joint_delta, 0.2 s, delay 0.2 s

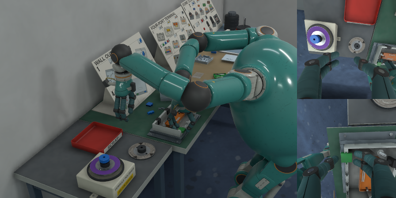R joints 124 -4 -80 73 97 -83 105, 301 247 42, 1 0 -100, 100 -4 1, 36, tips 0 -28 146, 12 26 147, -12 24 146. L joints 112 105 -75 95 -72 103 -73, 426 477 222, 0 0 -100, 0 -100 0, 36, tips 0 27 146, 12 -26 147, -12 -26 147. Torso joints 425. Base. Camera -175 1494 955, 39 -78 -50, -91 -42 -5

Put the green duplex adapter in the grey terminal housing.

R513507516500509484495503t500500500i500500500m500507501 L500500500500500500500501t500500500i500500500m500500500 B500500500
